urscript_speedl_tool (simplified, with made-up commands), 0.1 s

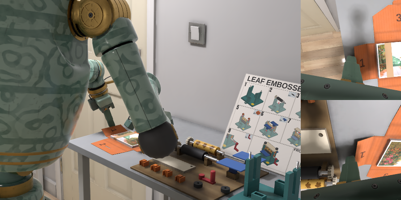R 33 531 1381, 22 94 26, -82 3 57, 0. L -134 532 1589, 30 94 16, 37 4 -93, 0. Camera 558, 0 27 96, 100 -1 0

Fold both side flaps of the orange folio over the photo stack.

right: speedl(in_tool([0.000, 0.000, 0.000, 0.00, 0.00, 0.00]), a=5)
right: rq_move(255)
left: speedl(in_tool([0.000, 0.000, 0.000, 0.00, 0.00, 0.00]), a=5)
left: rq_move(255)
